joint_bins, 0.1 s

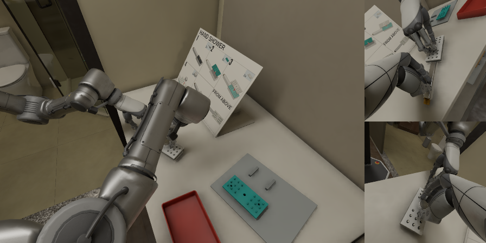R joints 59 30 -49 72 95 -82 -68, 668 -82 49, 0 -1 -100, -37 93 -1, 28, tips 15 28 134, 26 72 135, 6 73 135, -11 46 60. L joints 28 16 -35 107 22 -81 17, 617 48 34, 0 0 -100, -83 55 0, 4, tips 17 -40 135, 26 -61 136, 7 -60 136, -11 -43 71. Torso joints 779. Base. Camera 521 -482 565, 34 62 -71, 85 -52 -5

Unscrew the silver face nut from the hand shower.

120 136 125 149 107 150 177 100 128 128 128 128 128 128 128 128 128 128 128 129 128 128 128 128 128 128 128 36 128 128 128 127 129 128 128 128 128 128 128 128 128 128 128 128
